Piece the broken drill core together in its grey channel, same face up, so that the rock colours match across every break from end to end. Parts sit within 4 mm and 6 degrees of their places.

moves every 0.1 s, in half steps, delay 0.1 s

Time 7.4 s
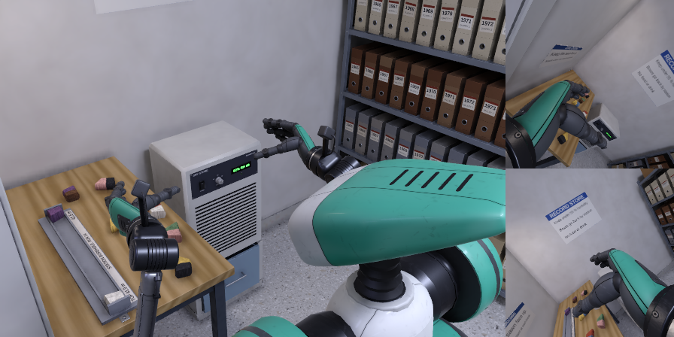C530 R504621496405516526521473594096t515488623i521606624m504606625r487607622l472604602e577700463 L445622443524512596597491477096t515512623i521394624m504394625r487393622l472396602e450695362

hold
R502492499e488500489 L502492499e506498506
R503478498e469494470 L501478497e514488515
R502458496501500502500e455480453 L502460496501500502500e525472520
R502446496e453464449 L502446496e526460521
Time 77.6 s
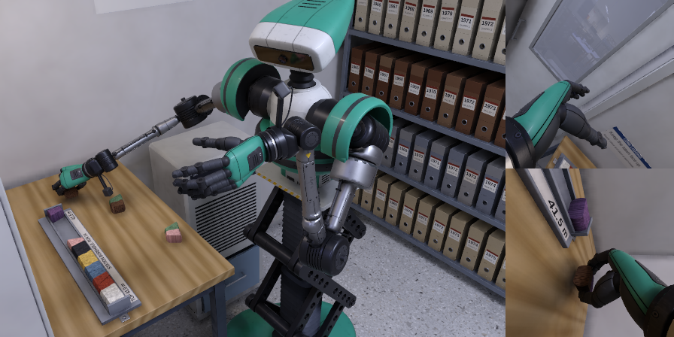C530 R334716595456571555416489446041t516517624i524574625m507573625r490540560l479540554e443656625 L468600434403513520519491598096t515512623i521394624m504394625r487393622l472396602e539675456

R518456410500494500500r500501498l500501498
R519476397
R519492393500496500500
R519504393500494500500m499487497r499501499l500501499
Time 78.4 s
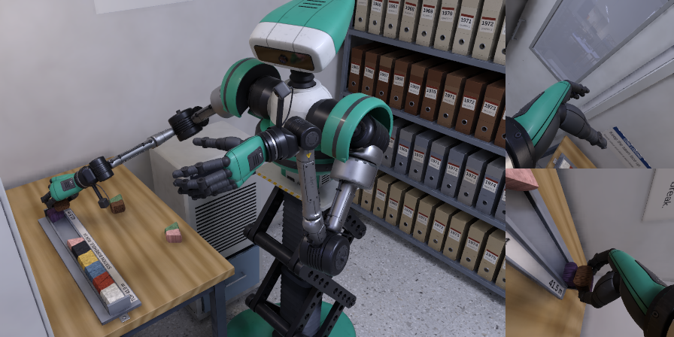C530 R340711558453571552420490441041t516517624i524574625m506573626r490542557l478542551e440666607 L468600434403513520519491598096t515512623i521394624m504394625r487393622l472396602e539675456

R505504468500498500500
hold
hold
R501498502
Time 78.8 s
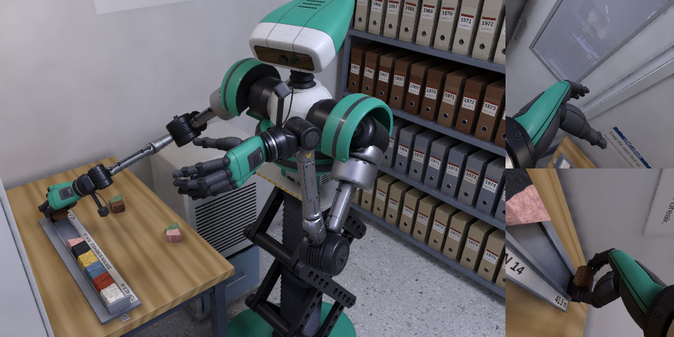C530 R341712552452571551421490440041t516517624i524574625m506573626r490542556l478542551e439667605 L468600434403513520519491598096t515512623i521394624m504394625r487393622l472396602e539675456

hold
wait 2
R498510501507500503500
R498520501510500505500
R498532501
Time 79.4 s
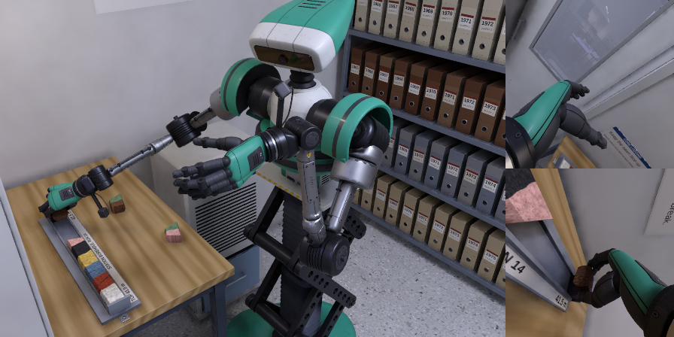C530 R340714553451569554421491440041t516517624i524574625m506573626r490542556l478542551e440667603 L468600434403513520519491598096t515512623i521394624m504394625r487393622l472396602e539675456

R498532501504498502500
R498530504
R498522504
R498516504
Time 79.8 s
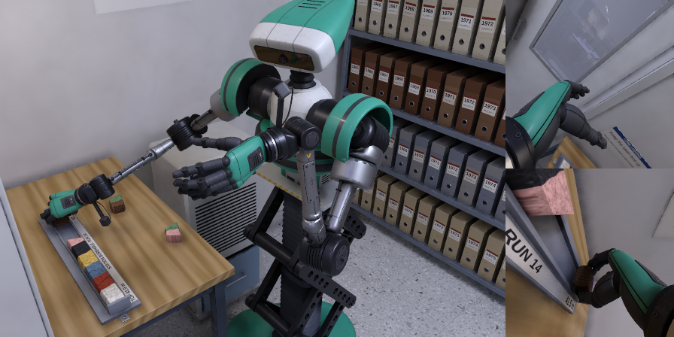C530 R340719553450567555421491439041t516517624i524574625m506573626r490542556l478542551e440669602 L468600434403513520519491598096t515512623i521394624m504394625r487393622l472396602e539675456

R499510503
R500506500
Rt500525494i498488498m500488496r500501499
hold
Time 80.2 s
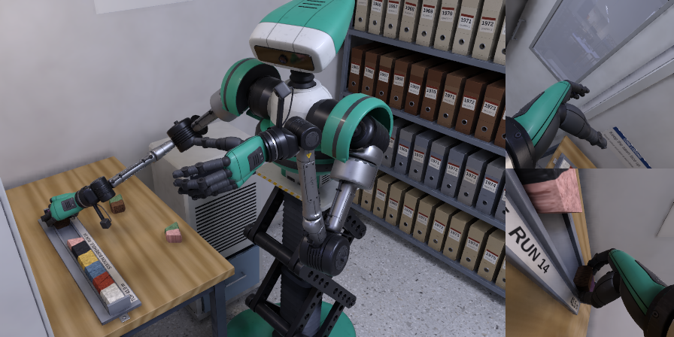C530 R340721553450567555421491439041t515517624i524574625m507573626r490543556l478542551e441670601 L468600434403513520519491598096t515512623i521394624m504394625r487393622l472396602e539675456

hold
R498500501t500513498i500494499m500494498
Rt501500500i501500500m499500500r500499500
Rt500499500i500501500m500501500
Rt500499500i500502500m500502500
R501502502t500499500i500502500m500502500
Rt500499500i500502500m500502500
Rt500499500
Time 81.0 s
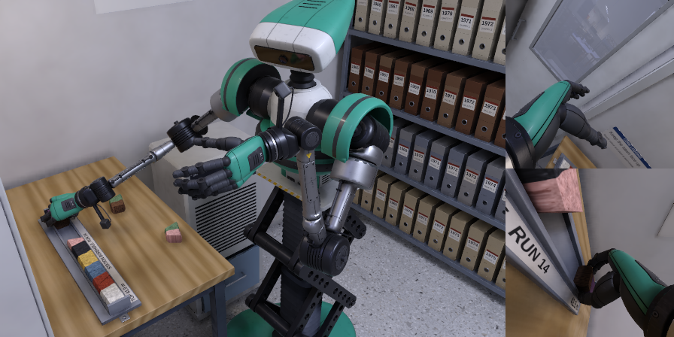C530 R340721553450567555421491439048t516514624i524577625m506576626r490542556l478542551e441670601 L468600434403513520519491598096t515512623i521394624m504394625r487393622l472396602e539675456

hold
Rt500499500
Ri500499500
hold
R500496500t500497500i500503500m500504500r500500501l500500501
R500486500t500492500i500509500m500510500r500498503l500500503
R500472500t500492500i500511500m500512500r500499506l500499503
R506450498500502500500l501498505
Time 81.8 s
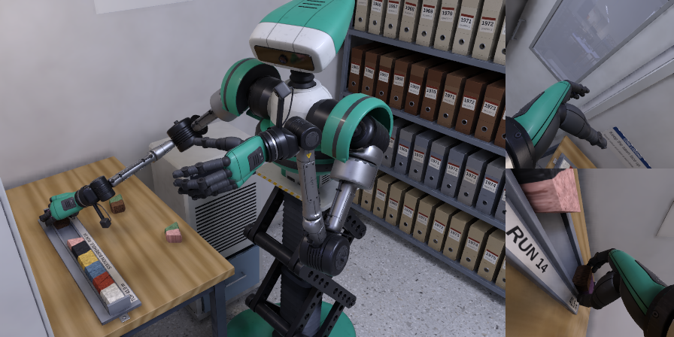C530 R339719553450567555421491439063t515507625i524585626m506585626r490540559l478541554e440669602 L468600434403513520519491598096t515512623i521394624m504394625r487393622l472396602e539675456

R518434495r500500503l500499503
R550436489500504500500r500500502l500500503
R579452482499508498500r500500502l500500502
R599472476499512498500r500500502
